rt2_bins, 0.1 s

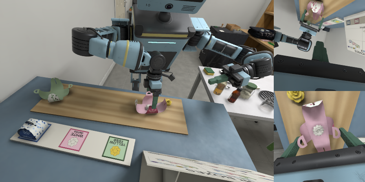R 452 -100 70, 18 -1 -98, 98 1 18, 110. L 501 147 216, 0 -94 -34, 100 -1 1, 0. Base. Camera 923 -263 534, -75 14 -64, 12 99 7

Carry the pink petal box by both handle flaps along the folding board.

0 130 128 121 126 137 128 0 128 128 128 128 128 128 254 128 128 128
